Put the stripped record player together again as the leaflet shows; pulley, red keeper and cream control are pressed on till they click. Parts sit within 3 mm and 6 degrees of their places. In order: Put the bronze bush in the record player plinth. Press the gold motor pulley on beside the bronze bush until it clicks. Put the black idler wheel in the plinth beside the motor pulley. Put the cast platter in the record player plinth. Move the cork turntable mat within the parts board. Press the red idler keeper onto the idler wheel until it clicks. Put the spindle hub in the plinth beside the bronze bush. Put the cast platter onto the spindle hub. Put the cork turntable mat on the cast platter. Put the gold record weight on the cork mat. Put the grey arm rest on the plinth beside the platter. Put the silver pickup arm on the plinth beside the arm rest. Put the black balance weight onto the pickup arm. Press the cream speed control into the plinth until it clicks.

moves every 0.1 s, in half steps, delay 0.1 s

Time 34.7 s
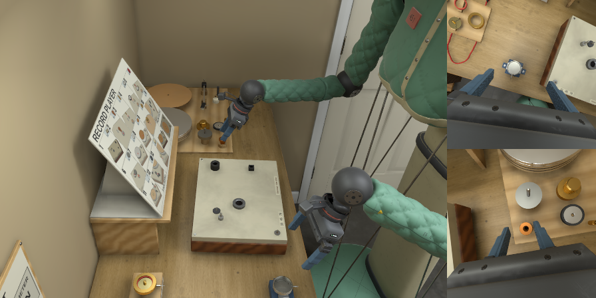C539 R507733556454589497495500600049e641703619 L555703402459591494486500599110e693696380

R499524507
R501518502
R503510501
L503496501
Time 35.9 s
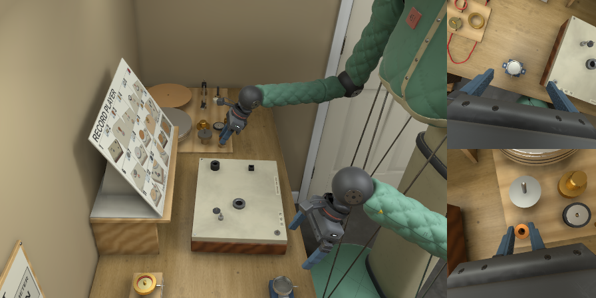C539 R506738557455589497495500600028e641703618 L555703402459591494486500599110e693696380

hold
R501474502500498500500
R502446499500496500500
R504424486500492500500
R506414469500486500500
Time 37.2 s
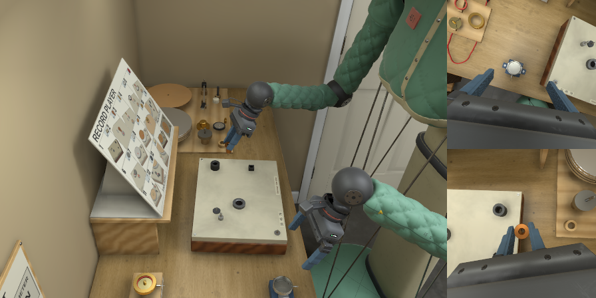C539 R512716514456589487470500595028e625708601 L555703402459591494486500599110e693696380

R517488393500486500500
R517486393500486500500
R517488397500486500500
R517488397497488499500e466504437
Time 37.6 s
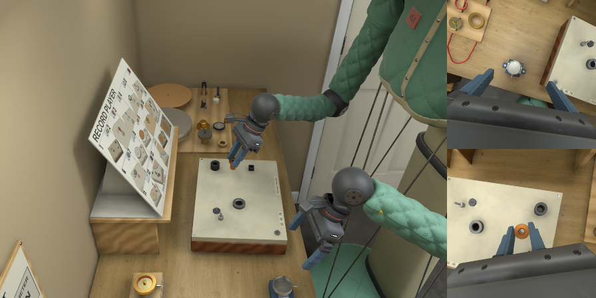C539 R515714493458589483461499592028e620710590 L555703402459591494486500599110e693696380

R517488397497488499500e467502434
R517494405500488500500
R514500415500488500500
R512510434500488500500
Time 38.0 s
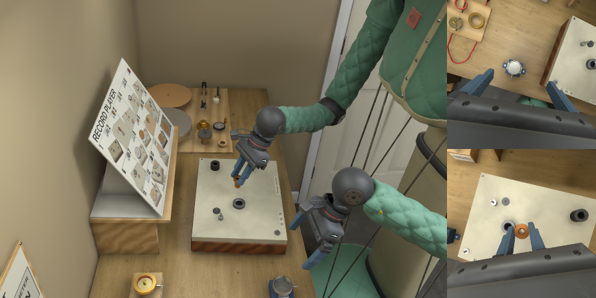C539 R518713470460589479453499588028e614711575 L555703402459591494486500599110e693695380

R509514459498490501500
R506514486498494501500
R504508498
hold
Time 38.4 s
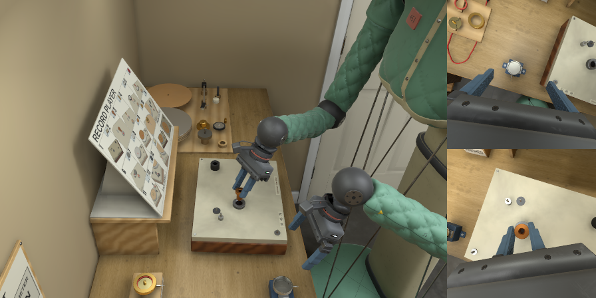C539 R520717462461589476447500585028e612711570 L555703402459591494486500599110e693696380

R501498502
hold
hold
hold
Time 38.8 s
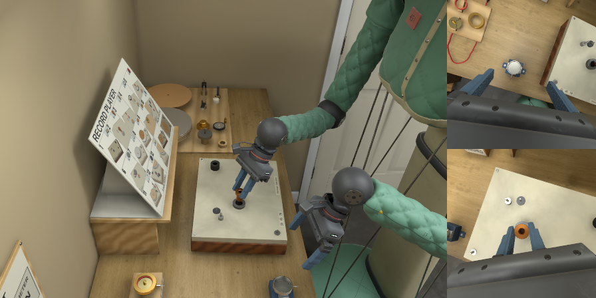C539 R520717462461589476447500585028e612711570 L555703402459591494486500599110e693696380

hold
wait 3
R502500499500498500500
R501504497499498498500
R501506497
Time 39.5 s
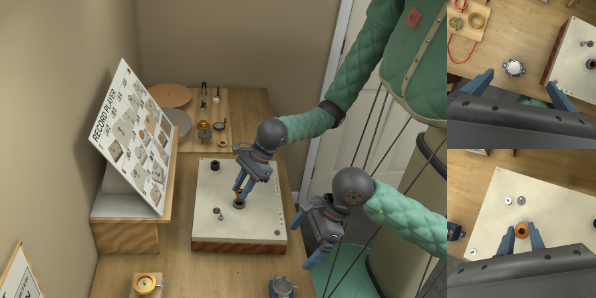C539 R520718461462589476447500585028e612711570 L555703402459591494486500599110e693696380

R500506500
R501506502
R501506502
R502506504
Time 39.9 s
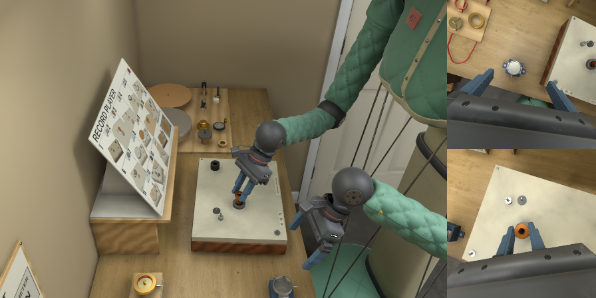C539 R519720461462589475447501585028e612711570 L555703402459591494486500599110e693696380

R502506504
R503506501
R503506501
R501496502
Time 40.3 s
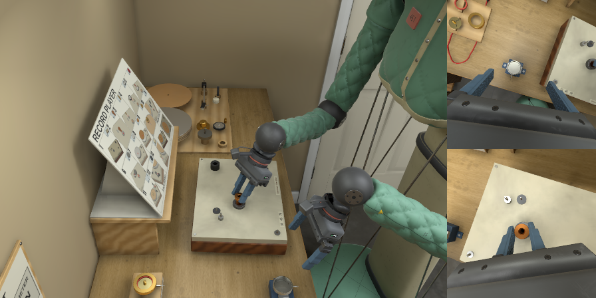C539 R519721461462589476447500585029e613711570 L555703402459591494486500599110e693696380

hold
hold
hold
hold
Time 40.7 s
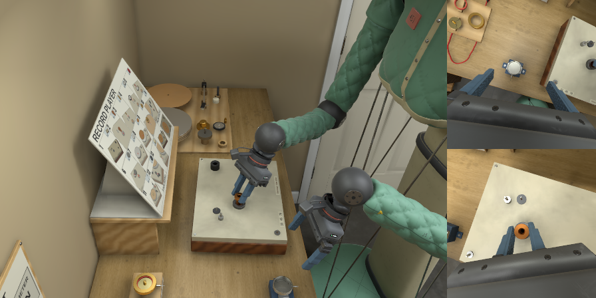C539 R519721461462589476447500585029e613711570 L555703402459591494486500599110e693696380

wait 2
R504496503
R504498503499500503500
R504502503
R504506503
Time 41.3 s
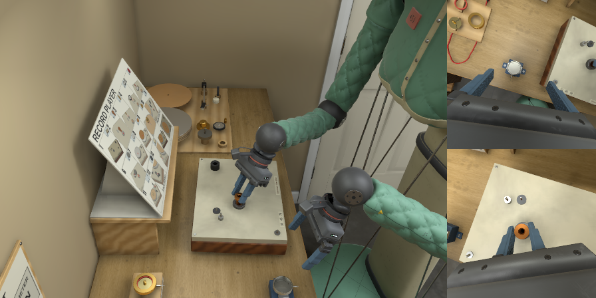C539 R519721461461589475447500585028e613711570 L555703402459591494486500599110e693695380

R504512503
R503514501
R503514501
R503512501499500498510
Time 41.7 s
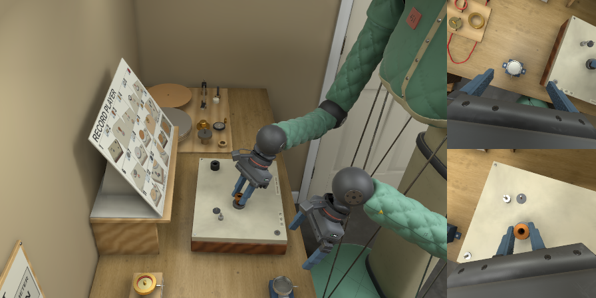C539 R519723461461589475447500585029e614711571 L555703402459591494486500599110e693696380

R504508503499500498508
hold
R502498504
hold
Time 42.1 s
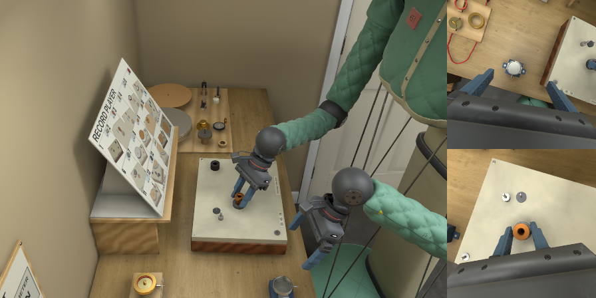C539 R520725461461589475447501585037e614711571 L555703402459591494486500599110e693696380

hold
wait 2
R501480502
R501462502
R500458500
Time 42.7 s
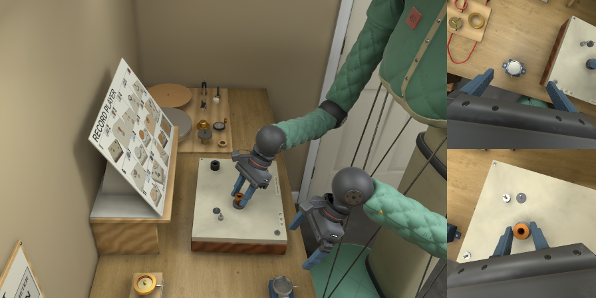C539 R520721461461589475447501585037e613711570 L555703402459591494486500599110e693696380

R496466497
R497480499
hold
hold
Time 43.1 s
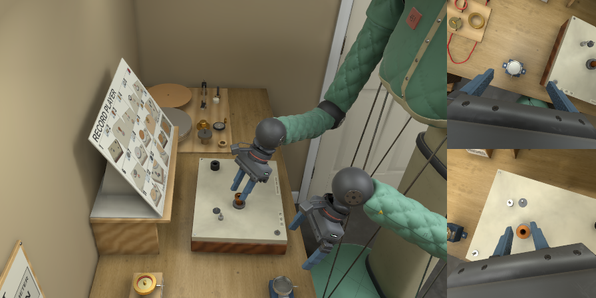C539 R519717460462589475447501585037e612711569 L555703402459591494486500599110e693696380

R501496502500500500463
hold
hold
hold
R502500504
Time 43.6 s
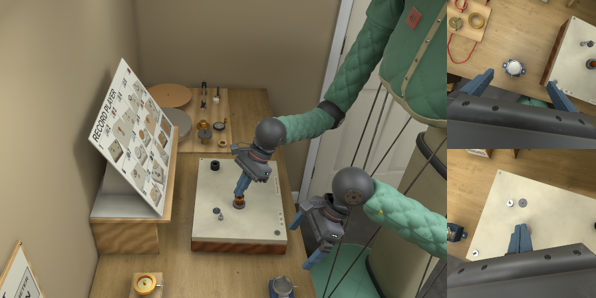C539 R519717460462589475447501585000e611711569 L555703402459591494486500599110e693696380

R502506504
R502514504
R503518501
R503520501
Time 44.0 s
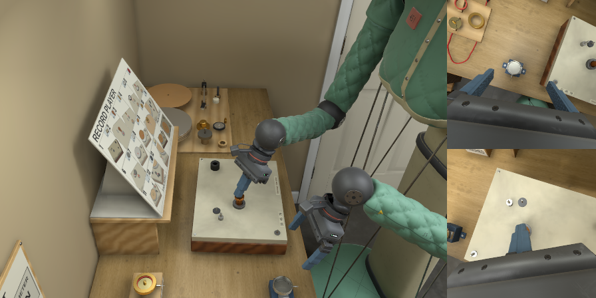C539 R519719461461589475447501585000e612711569 L555703402459591494486500599110e693695380

R503524501
R501530502
R502536504
R502538504
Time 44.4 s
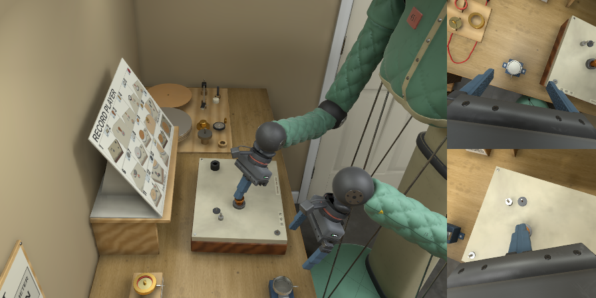C539 R519721460461588475447500585000e613711569 L555703402459591494486500599110e693695380

R502538504
R502538504
R502538504
R501542502
